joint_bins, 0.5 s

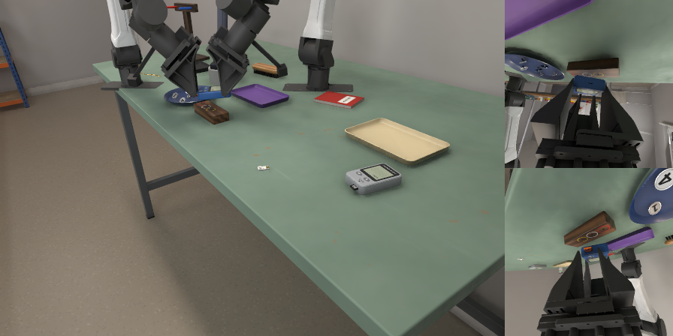R joints 41 16 102 41 53 -56, 310 17 69, -18 64 -75, -97 -26 2, 30. L joints 34 -13 135 26 65 -34, 281 92 64, 17 -63 -76, 96 26 0, 49. Camera 1083 352 326, -84 -22 -50, -22 97 -5

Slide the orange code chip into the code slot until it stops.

118 127 141 122 123 118 102 128 128 128 128 128 128 152
